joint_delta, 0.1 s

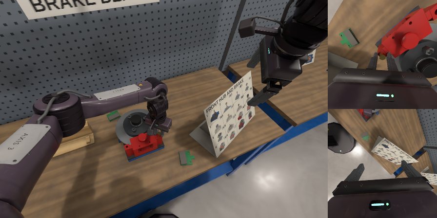R joints 154 52 -122 121 -82 27 -107, 444 -236 521, 29 0 -96, 94 -19 28, 110. L joints 73 8 -95 62 -75 -12 119, 520 23 132, 0 0 -100, 40 92 0, 26. Torso joints 931. Base. Head 0 50. Camera 133 -2 787, 63 0 -77, 0 -100 0

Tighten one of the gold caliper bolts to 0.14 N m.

L500500500499500500505474 B500500500
